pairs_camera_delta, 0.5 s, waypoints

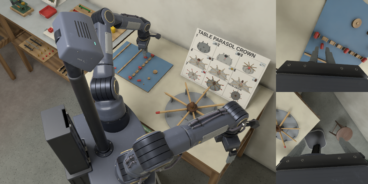R 324 205 1108, 8 60 80, 20 78 -60, 110. L 46 -245 1820, 8 60 79, -27 78 -56, 21. Base. Camera 1364, -8 -60 -80

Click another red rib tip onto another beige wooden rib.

R: position x=+0 y=+0 z=+0 | L: position x=+2 y=+21 z=+28 rotation rx=+0.3 ry=+0.3 rz=+0.3
